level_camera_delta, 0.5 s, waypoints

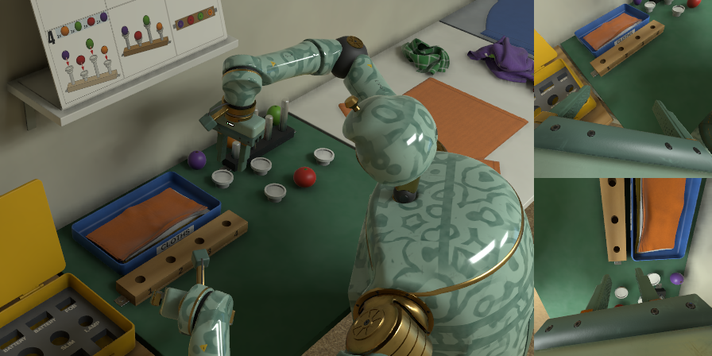R -4 984 1351, -5 100 2, -86 -6 51, 42. L -66 1037 977, -18 68 71, 97 26 -1, 110. Base. Camera 1172, 4 60 80, 100 -7 0

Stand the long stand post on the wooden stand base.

R586503657499515495500 L500500500500500500501 B500500500
